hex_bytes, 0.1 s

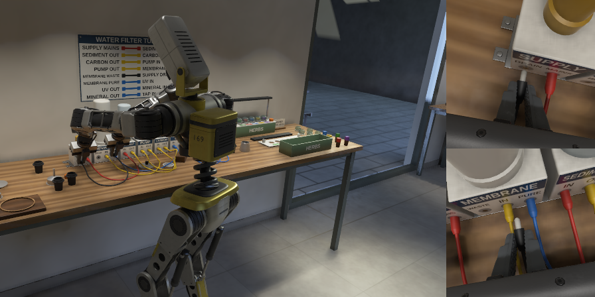R -494 661 1824, -29 87 41, 81 0 59, 13. L -633 686 1757, -30 87 40, 80 0 60, 13. Base. Camera 727, 2 31 95, 100 -7 0

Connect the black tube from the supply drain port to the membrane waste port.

800800800800800800FFF81B80580D800800800FFF800800800
